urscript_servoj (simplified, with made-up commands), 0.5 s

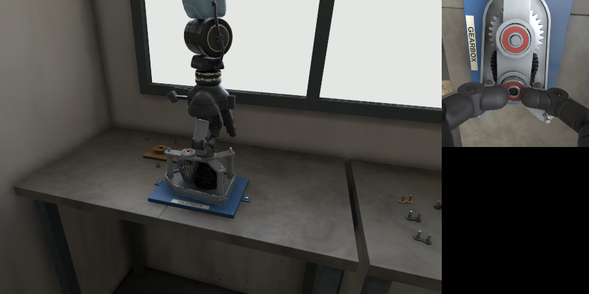R joints -31 64 -5 110 34 8 -39, 554 248 125, -1 -1 -100, 83 56 -1, 12, tips 0 -19 155, 30 125 157, 0 16 157, -30 121 160. Torso joints 837. Camera 147 -300 463, 57 70 -43, 78 -63 1
servoj([-0.5473, 1.1227, -0.0895, 1.9224, 0.5963, 0.1329, -0.6782])
rq_move(235)
set_thumb([0.000, -0.019, 0.155])
set_index([0.030, 0.125, 0.157])
set_middle([0.000, 0.016, 0.157])
set_ring([-0.030, 0.121, 0.160])
set_torso([0.837])

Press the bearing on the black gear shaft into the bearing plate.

servoj([-0.5386, 1.1580, -0.0800, 1.8987, 0.5946, 0.1210, -0.6791])
rq_move(198)
set_thumb([0.000, -0.028, 0.160])
set_index([0.030, 0.125, 0.156])
set_middle([0.000, 0.030, 0.164])
set_ring([-0.030, 0.125, 0.156])
set_torso([0.836])
